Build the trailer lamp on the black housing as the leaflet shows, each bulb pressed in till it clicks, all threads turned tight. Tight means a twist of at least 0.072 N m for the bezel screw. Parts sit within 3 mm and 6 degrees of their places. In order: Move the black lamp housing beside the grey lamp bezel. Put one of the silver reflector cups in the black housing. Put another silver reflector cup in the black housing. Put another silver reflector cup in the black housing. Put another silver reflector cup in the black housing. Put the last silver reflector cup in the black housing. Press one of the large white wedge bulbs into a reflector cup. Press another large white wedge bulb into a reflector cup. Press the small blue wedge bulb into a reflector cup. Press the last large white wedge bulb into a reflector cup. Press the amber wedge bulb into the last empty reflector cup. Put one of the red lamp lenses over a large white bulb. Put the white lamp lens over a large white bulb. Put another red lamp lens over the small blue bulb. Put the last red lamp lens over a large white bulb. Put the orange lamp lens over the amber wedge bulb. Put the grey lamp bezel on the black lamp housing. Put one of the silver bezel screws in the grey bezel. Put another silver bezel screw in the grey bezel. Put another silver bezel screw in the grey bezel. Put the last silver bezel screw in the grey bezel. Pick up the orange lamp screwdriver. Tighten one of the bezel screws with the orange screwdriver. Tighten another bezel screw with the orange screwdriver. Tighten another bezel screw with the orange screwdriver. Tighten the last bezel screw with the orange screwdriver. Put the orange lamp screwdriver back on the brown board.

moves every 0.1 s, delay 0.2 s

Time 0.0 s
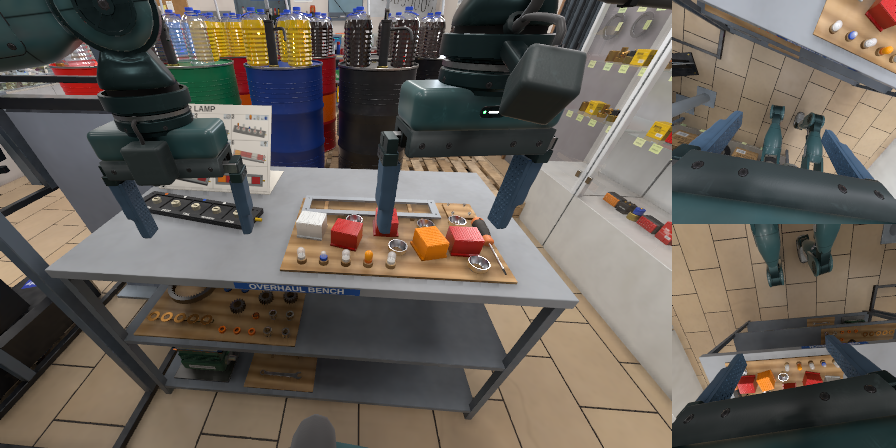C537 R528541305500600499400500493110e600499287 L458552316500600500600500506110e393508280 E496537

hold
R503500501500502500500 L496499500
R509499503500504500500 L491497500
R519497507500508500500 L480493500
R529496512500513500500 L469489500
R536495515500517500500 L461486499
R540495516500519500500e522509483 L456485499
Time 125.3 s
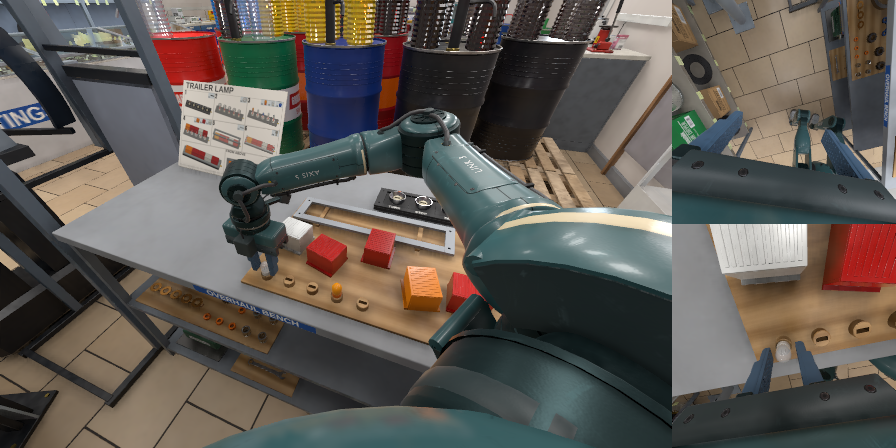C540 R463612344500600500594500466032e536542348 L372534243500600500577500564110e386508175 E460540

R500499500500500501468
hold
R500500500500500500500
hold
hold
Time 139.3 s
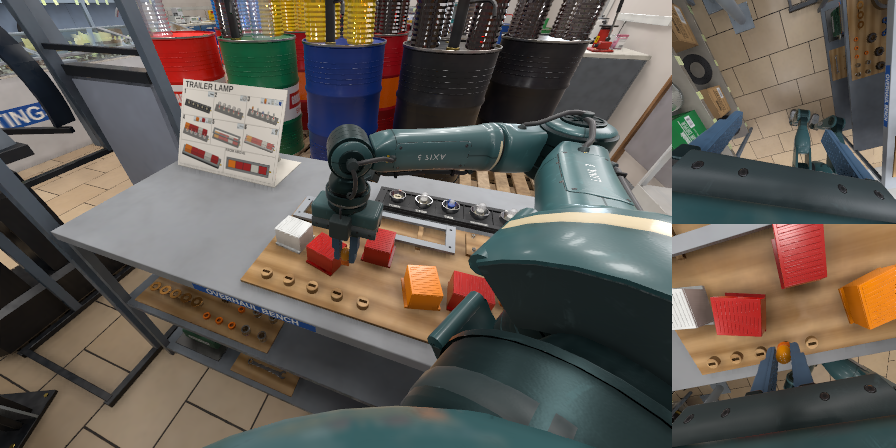C540 R509594345500600499594500466018e583540336 L372533243500600500577500564110e386508176 E460540

R525500547e510498493
R526500547e506498496
R526500547501500499500e503499498
R525500547e499500501
R524500547e496500503
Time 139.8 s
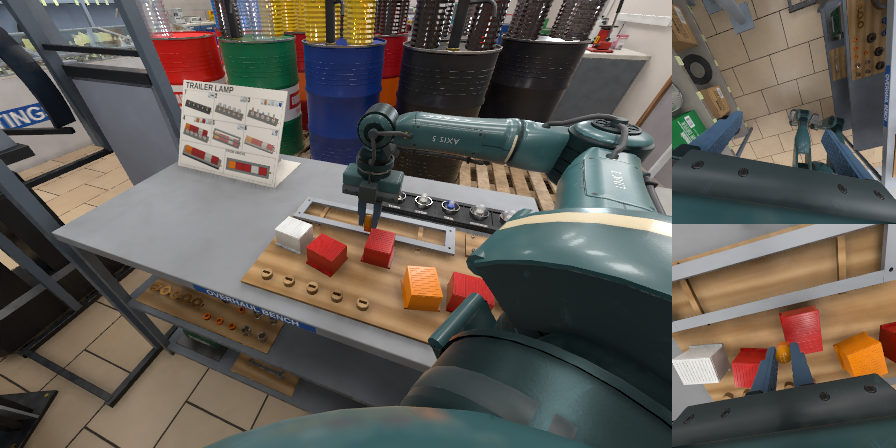C540 R521595368500600500594500466018e588540333 L372533243500600500577500564110e386508175 E460540

R525500547e493499505
R525500547e490498507 Le501499500
R525500547
R524499547
R523500546
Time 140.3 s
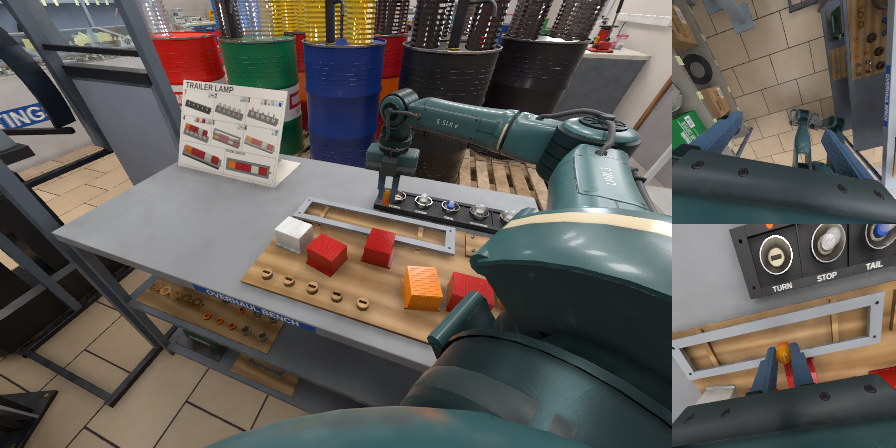C540 R535595393500600500594500466018e583539336 L372533243500600500577500564110e386508175 E460540

R522504543500500499500
R519510537
R512517526
R506522514
R502518506
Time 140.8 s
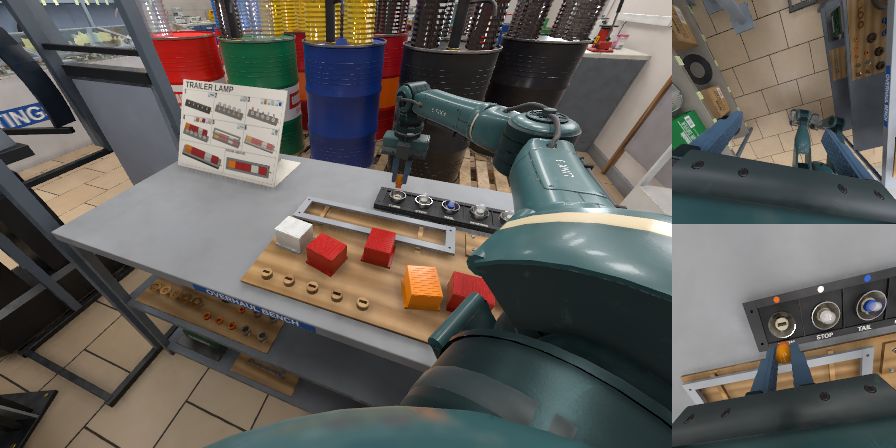C540 R546598413500600499594500466018e570541343 L372533243500600500577500564110e386508175 E460540

R500510502
hold
R500501500
R500501500
hold
hold
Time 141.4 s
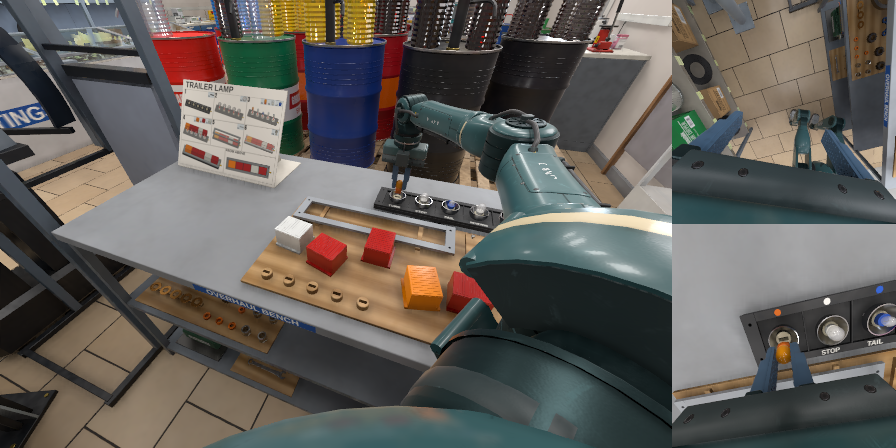C540 R546603415500600500594500466018e568543343 L372533243500600500577500564110e386508175 E460540

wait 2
R500501500
R500502501
R500505501
R500508501
R500510501
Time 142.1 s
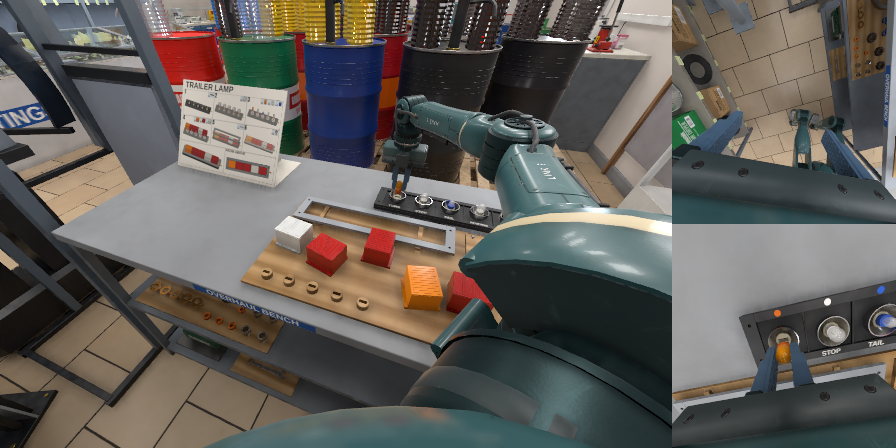C540 R546605415500600500594500466018e567543344 L372533243500600500577500564110e386508175 E460540

R500510501
R500510500
R499509500
R499508500
R500507500
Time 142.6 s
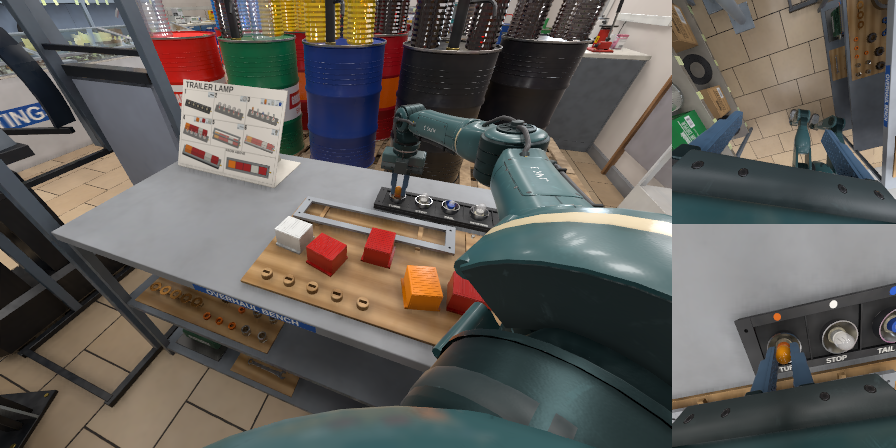C540 R546610416500600500594500466018e566545344 L372533243500600500577500564110e386508176 E460540

R500509500
hold
hold
hold
R499507500
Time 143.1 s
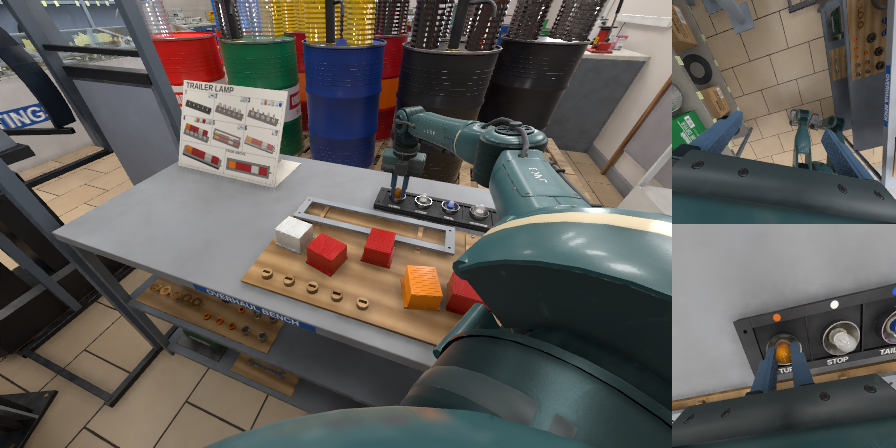C540 R547610416500600500594500466018e566545344 L372533244500600500577500564110e386508176 E460540

R499505500
R499502500
R499498500500500500500
R499496500
R499495500
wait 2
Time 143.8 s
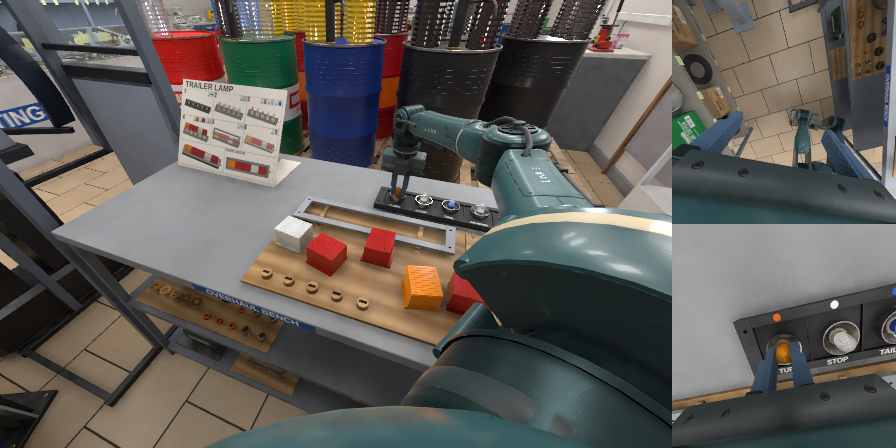C540 R546609415500600500594500466018e567545343 L372533243500600500577500564110e386507175 E460540

hold
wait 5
R500500500
R500501500
R500501499499500499514
hold
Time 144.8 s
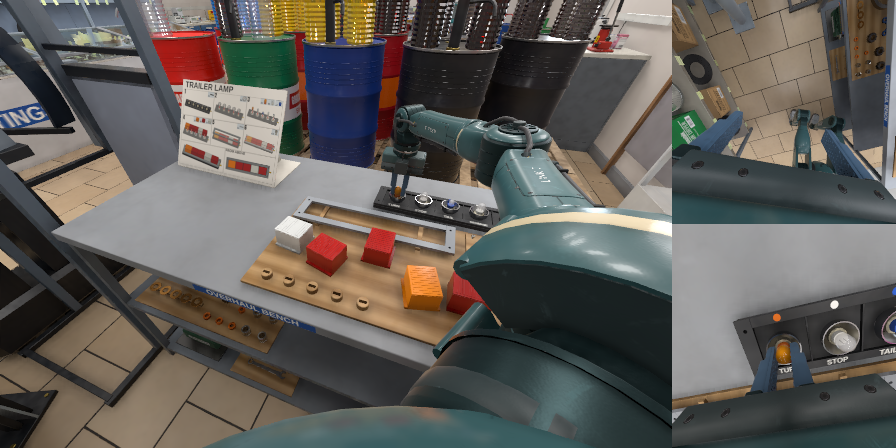C540 R546610416500600500594500466018e567545344 L372533243500600500577500564110e386508175 E460540

R500500500500500500500
hold
hold
hold
R500495499
R500488499
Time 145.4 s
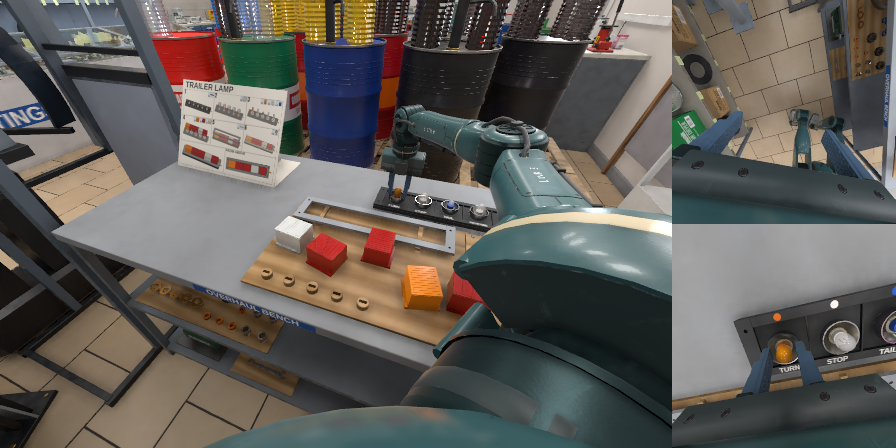C540 R546610416500600500594500466032e566545344 L372533243500600500577500564110e386508175 E460540

R500480500
R500476501
R500479500
R500486500
R500493500
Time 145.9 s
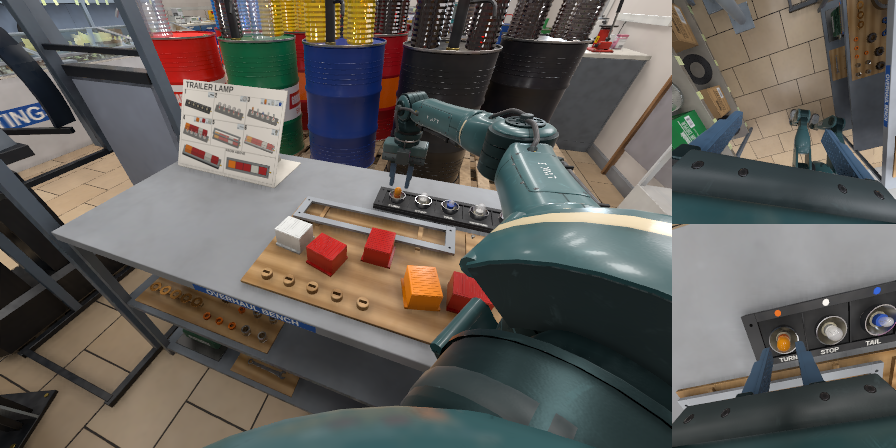C540 R546599415500600500594500466032e568542343 L372533243500600500577500564110e386508175 E460540

hold
hold
hold
B501501495
B504503481
B508506463
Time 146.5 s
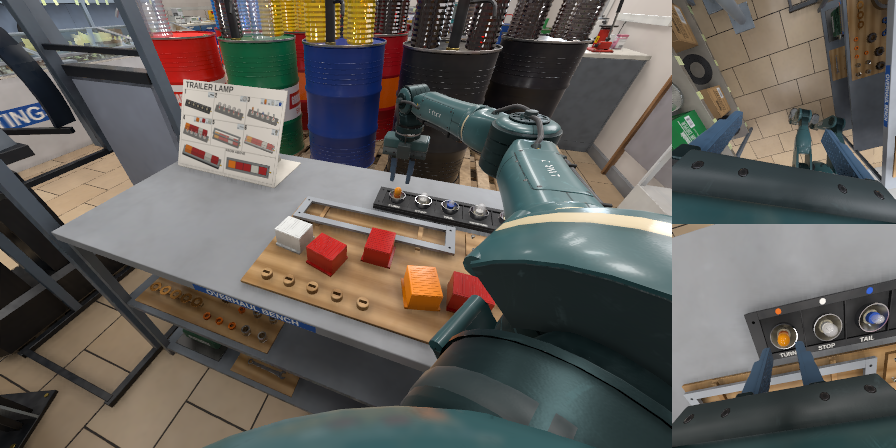C540 R546598415500600500594500466032e568541344 L372533243500600500577500564110e386508175 E460540

B511509449
B512510444
B511509448
B508506461
B504503479
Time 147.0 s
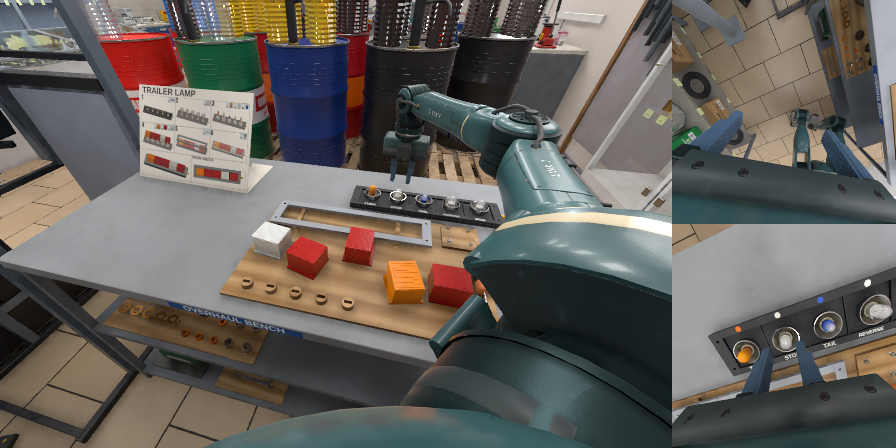C540 R546598415500600500594500466032e568541343 L372533243500600500577500564110e386508175 E460540

hold
hold
hold
hold
R500500496500498500538
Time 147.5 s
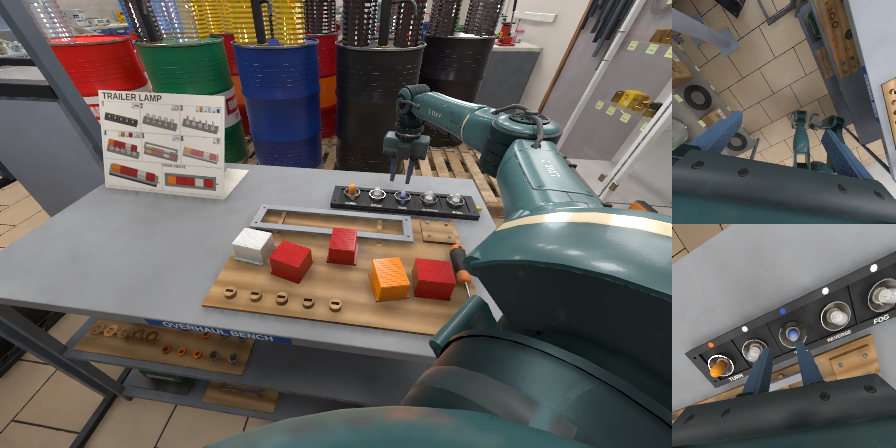C540 R546598415500600500594500466032e568541343 L372533243500600500577500564110e386508175 E460540

R500500491500494500500
R502499485500489500500
R502499479500485500500
R502499474500483500500
R502500472499482500500
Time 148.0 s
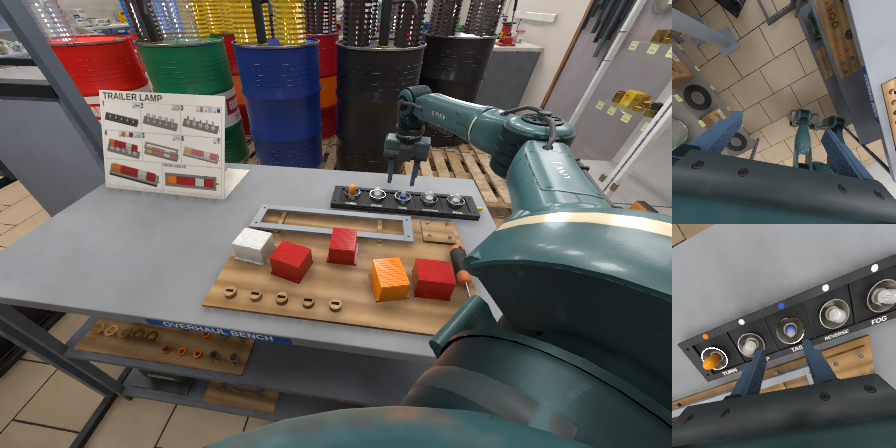C540 R547598409500600500598500480064e576541340 L372533243500600500577500564110e386508175 E460540

R502500471499482500500
R502500471499481500500
R502500471500481500500
R502500471499482501500
R502499472499482500500
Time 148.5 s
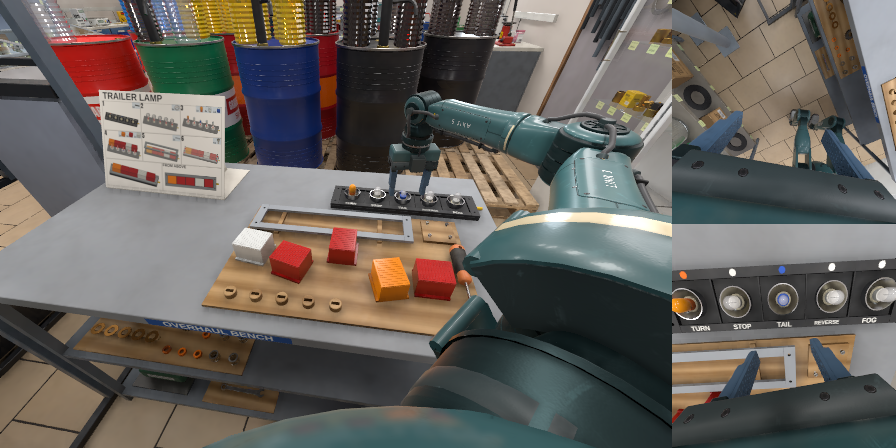C540 R548598394500600501599499515070e590541331 L372533243500600500577500564110e386508175 E460540

R502499472499481500500
R502500472500481500500
R502500472500482500500
R502499472499482500500
R502499472499481500500
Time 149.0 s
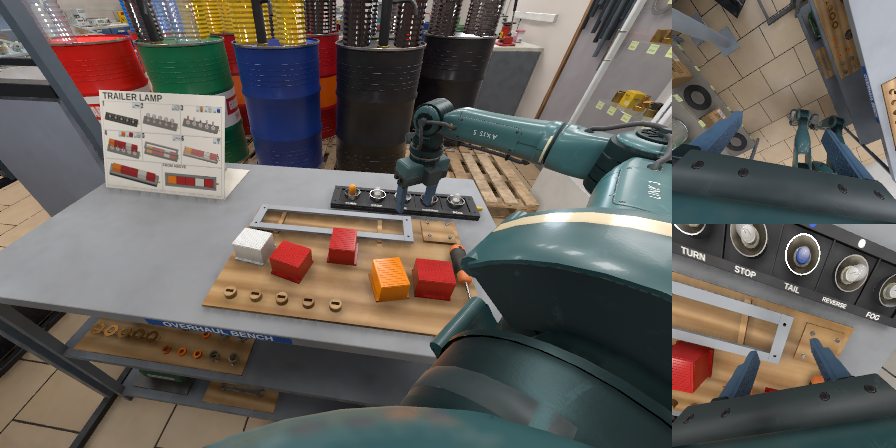C540 R549598378500600501588499547070e599540322 L372533243500600500577500564110e386508175 E460540

R503500471499481500500
R503500471499482500500
R502500472499482500500
R502500472500482500500e511501484
R502500472500482500500e511502483
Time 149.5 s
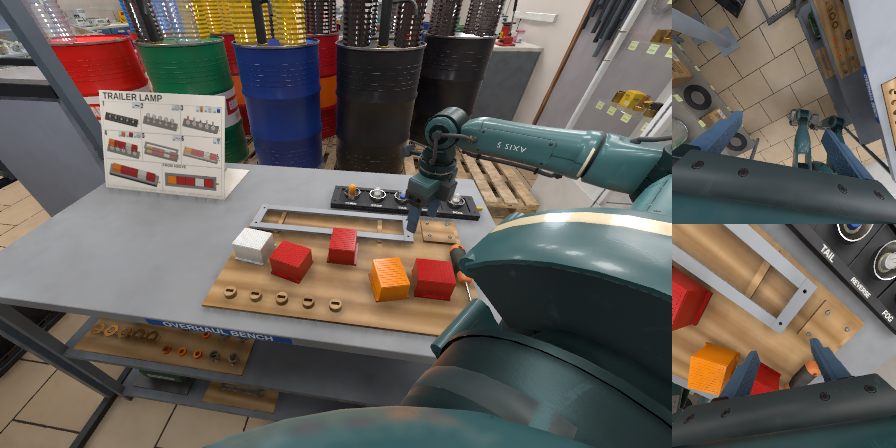C540 R550598363500600500567500575070e606539313 L372533243500600500577500564110e386508175 E460540

R502499471499481500500e511501482
R502499471499481500500e510500482
R502500472499482500500
R502501472500482500500
R502502473500483500500
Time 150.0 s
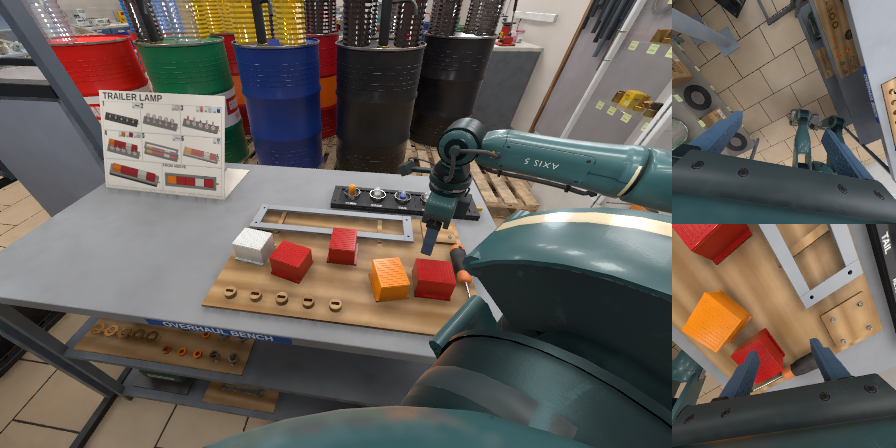C540 R551597349500600500540500592070e612540303 L372533243500600500577500564110e386508175 E460540

R502505478499486500500
R501508485499490500500
R500508492500494500500
R500506497
hold
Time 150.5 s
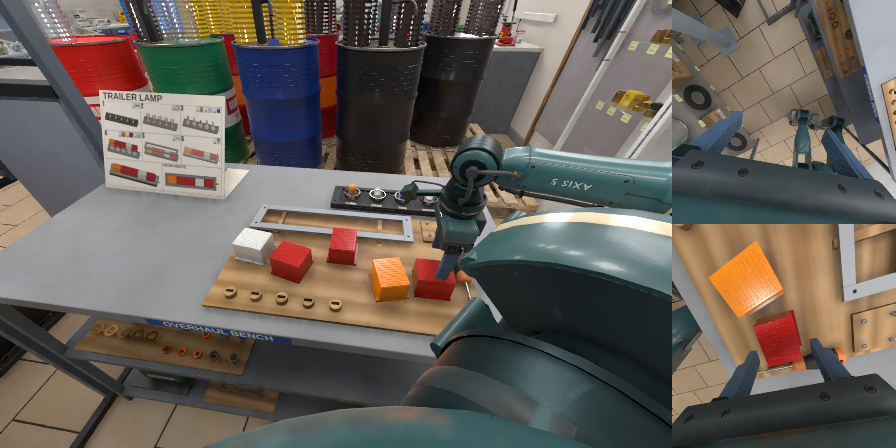C540 R552600337500600500515500599070e614539296 L372533243500600500577500564110e386508175 E460540

R501501500
hold
R500500500
hold
hold
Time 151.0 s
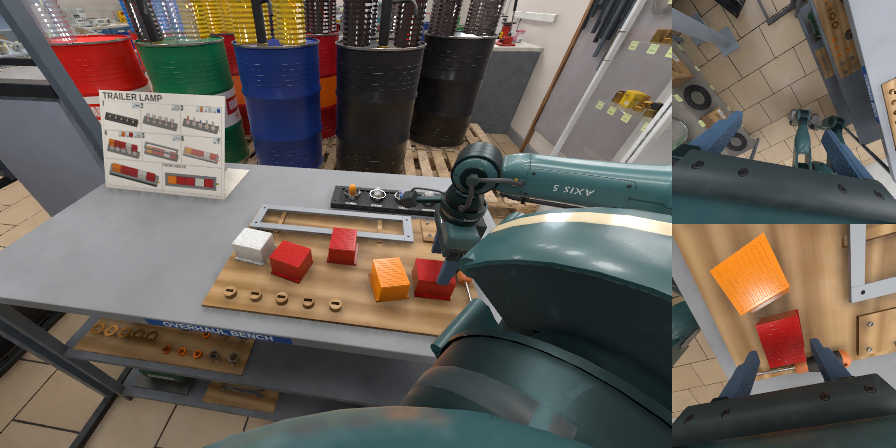C540 R552601337500600500515500599070e614538296 L372533243500600500577500564110e386508175 E460540

hold
R499501500
R498503500
R498508500
R498512500
R498514500499499500500
R498514500e498504506
R499511500500500500500e500504502
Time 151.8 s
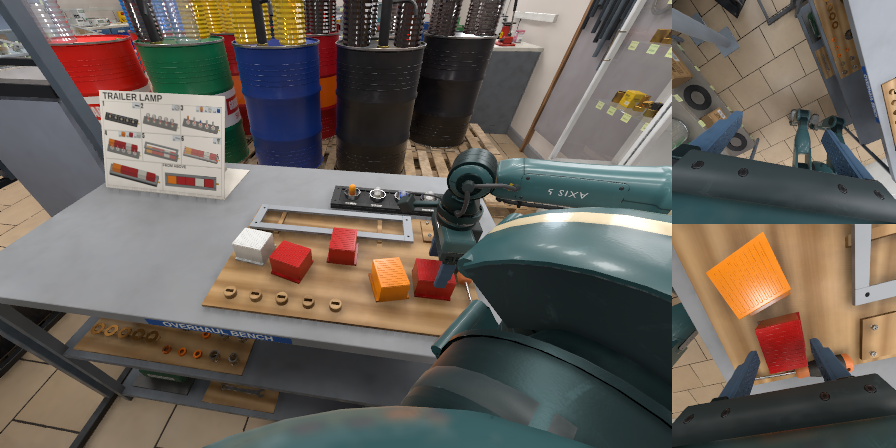C540 R551606337500600500514500599070e614538298 L372533243500600500577500564110e386508175 E460540

R500506500e500501500
R500503499
hold
hold
R500500500500500500460
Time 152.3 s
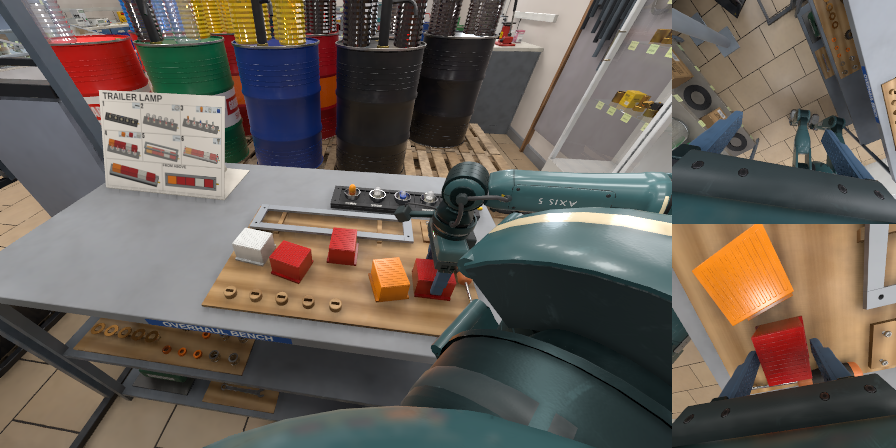C540 R551609337500600500514500599070e613539299 L372533243500600500577500564110e386508175 E460540

R500500500500500500460
R500500500500500500460
R500500500500500500460
R500500500500500500490
R500500500500500500490
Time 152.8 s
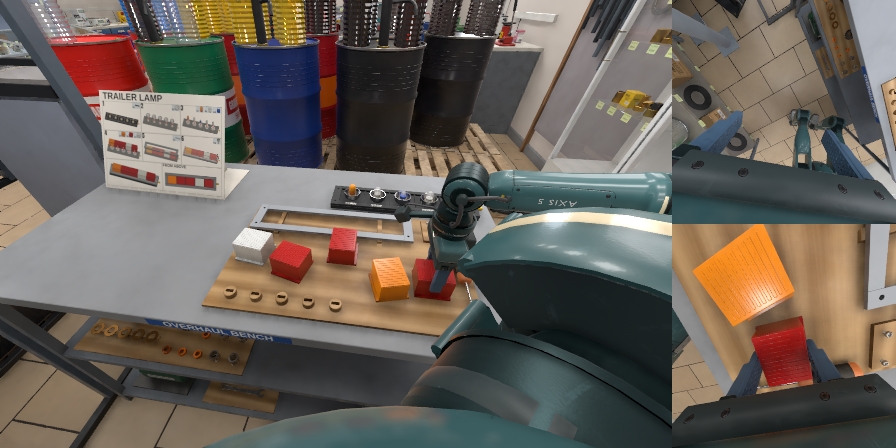C540 R551609337500600500514500599057e613539299 L372533243500600500577500564110e386508175 E460540

R500500500500500500490
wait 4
R500496500
R500490500
R500478500
R501467502
R504464508
R508468516
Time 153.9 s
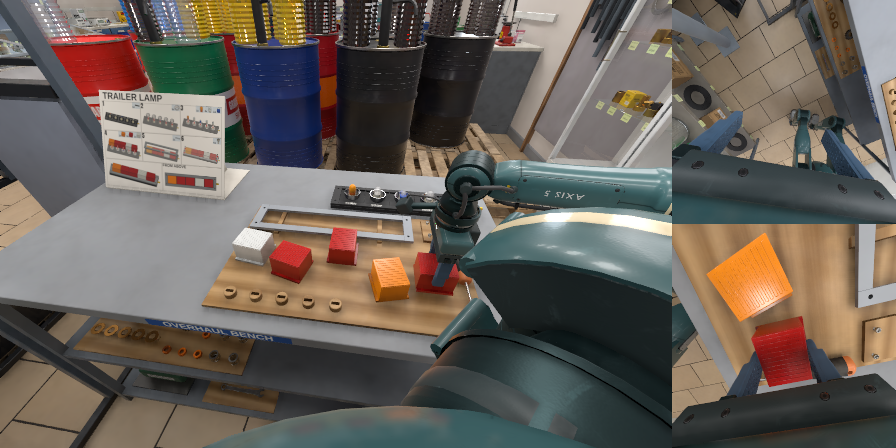C540 R551600337500600500514500599057e614539297 L372533243500600500577500564110e386508175 E460540

R515479529e498504507
R521490540e496503511
R525497546e494501514
R526499548e493499516
R526500549e491500519
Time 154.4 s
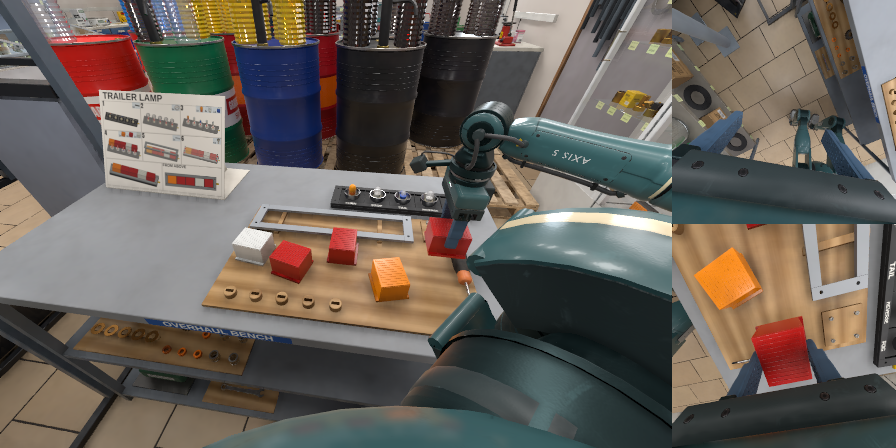C540 R559590354500600499514501599057e612540301 L372533243500600500577500564110e386508175 E460540

R526500549
R526500548
R526500548
R526500549
R526500549500500499500
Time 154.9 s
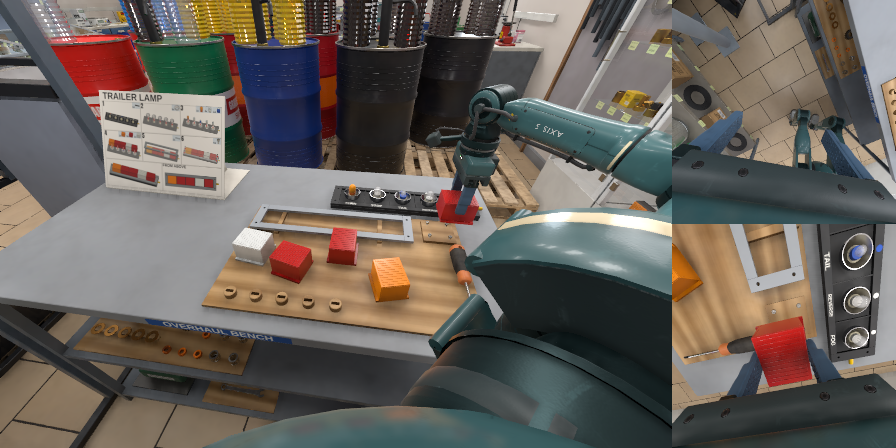C540 R573590380499600499514501599057e606539313 L372533243500600500577500564110e386508175 E460540

R525501549
R524502547
R520506538
R515509527
R509508516
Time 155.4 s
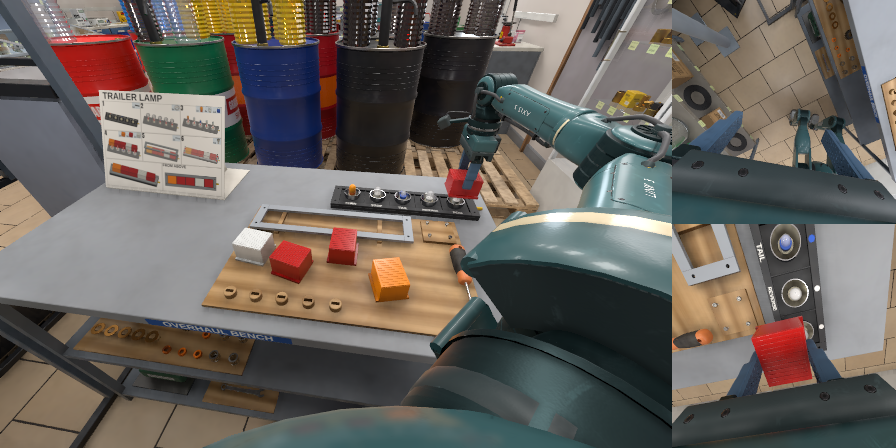C540 R586591406499600499514501599057e591540330 L372533243500600500577500564110e386508175 E460540

R504506506
R501504501
hold
hold
hold
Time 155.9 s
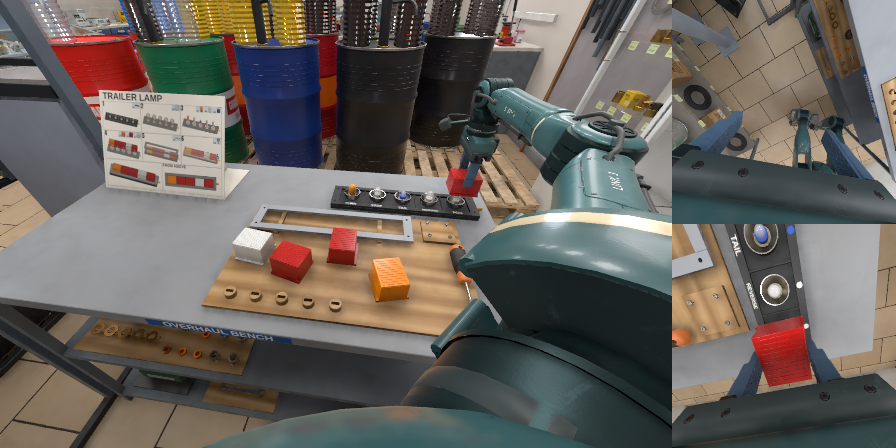C540 R588594408500600500514500599057e587541333 L372533243500600500577500564110e386508175 E460540

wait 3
R500503501500501500500
R499507502
R499513502500500499500
R499518501
R500521500501500499500
R500519500
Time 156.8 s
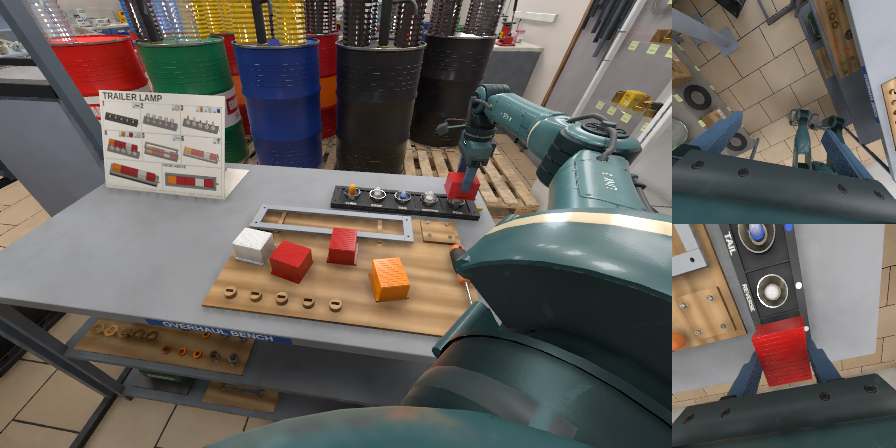C540 R588600409501600500515500599057e586542334 L372533243500600500577500564110e386508175 E460540

R500513500
R499507500
R500503500
hold
hold
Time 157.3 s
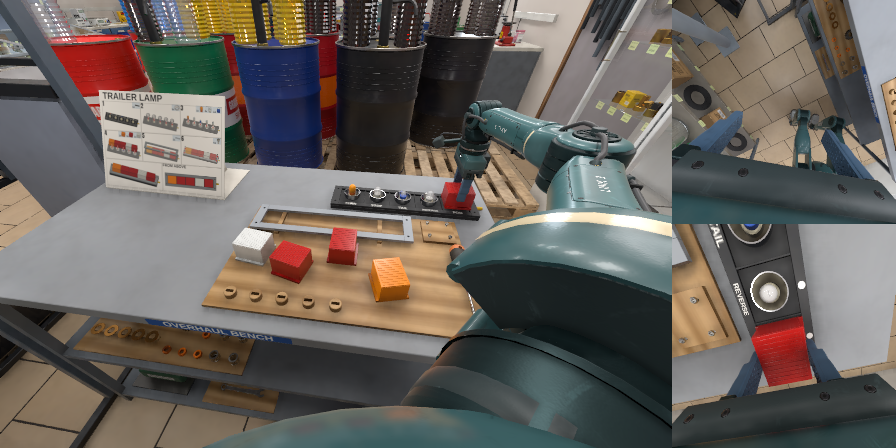C540 R588605409501600501515499599057e586544334 L372533243500600500577500564110e386508175 E460540

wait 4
R500500500501500498500
R500501500502500496500
R500502500502500495500
R499502500502500497500
R499502499
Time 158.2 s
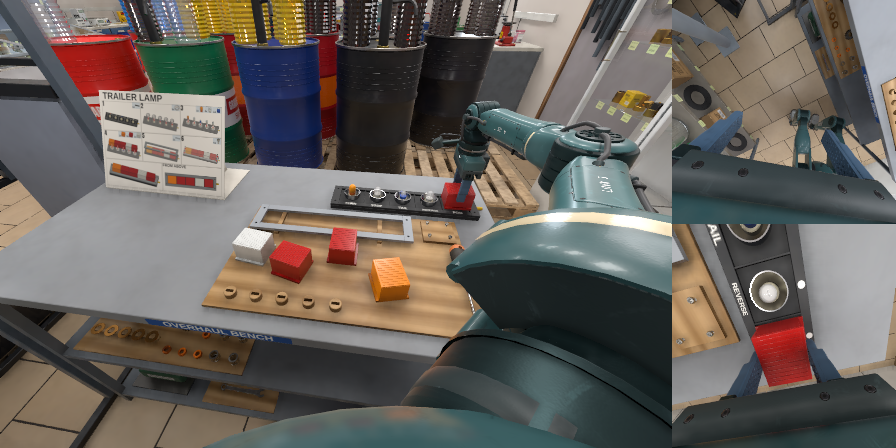C540 R587606409506600503515497599057e587543333 L372533243500600500577500564110e386508175 E460540

R498501498
R498501498499500501500
R498501499498500502500
R499502500498500504500
R500503500498500505500
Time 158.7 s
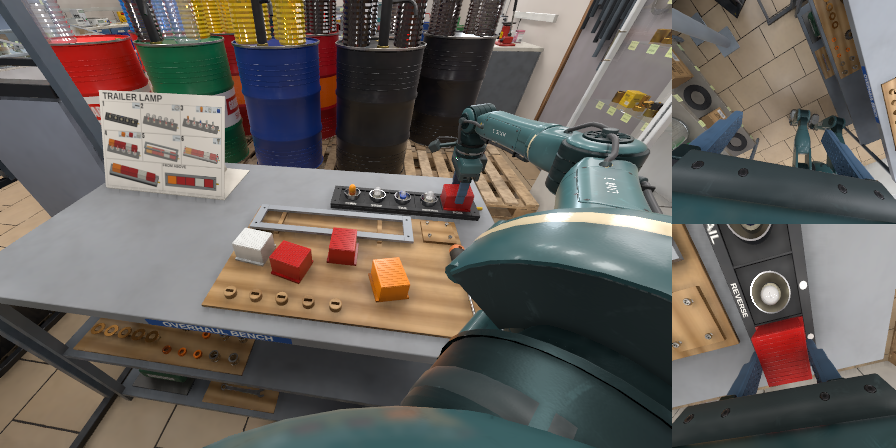C540 R587607408506600503515496599057e588543332 L372533243500600500577500564110e386508175 E460540

R500504500498500504500
R500504500
R500503500
hold
hold
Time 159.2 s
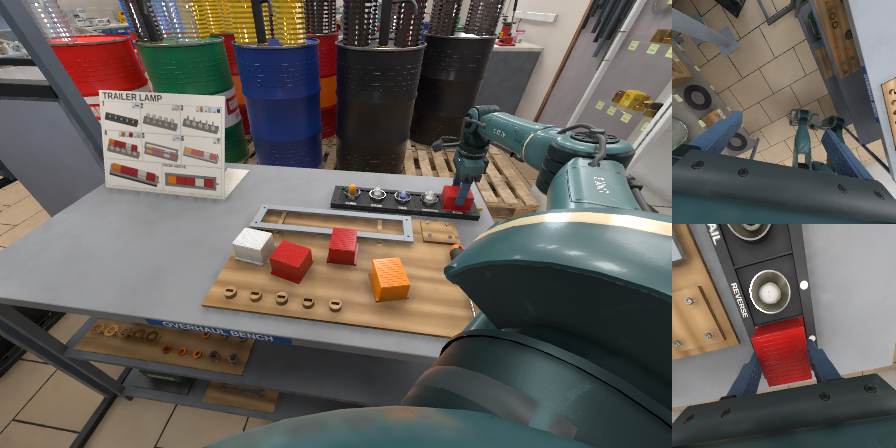C540 R587608409501600500515499599057e586544334 L372533243500600500577500564110e386508175 E460540

R500501500500500500513
hold
hold
hold
hold
